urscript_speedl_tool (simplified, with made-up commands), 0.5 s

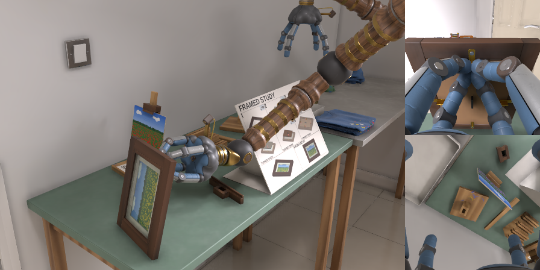R 414 302 1716, 0 100 0, -71 0 -70, 195, tips 0 -110 179, 109 0 179, 0 109 179, -109 0 179. L -111 450 941, -78 -17 -60, -33 -70 64, 0, tips 0 10 178, 12 -2 179, 0 -9 178, -7 -1 177. Base. Camera 1433, 0 37 93, 100 0 0

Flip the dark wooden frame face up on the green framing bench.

right: speedl(in_tool([0.000, 0.000, 0.000, 0.00, 0.00, 0.00]), a=5)
right: rq_move(0)
right: set_thumb([0.000, 0.000, 0.000])
right: set_index([0.000, 0.000, 0.000])
right: set_middle([0.000, 0.000, 0.000])
right: set_ring([0.000, 0.000, 0.000])
left: speedl(in_tool([0.005, 0.001, -0.023, -0.03, -0.03, -0.01]), a=5)
left: rq_move(255)
left: set_thumb([0.000, 0.051, 0.031])
left: set_index([0.072, 0.000, 0.050])
left: set_middle([0.000, -0.077, 0.050])
left: set_ring([-0.071, -0.002, 0.048])
set_base([0.000, 0.000, 0.000])
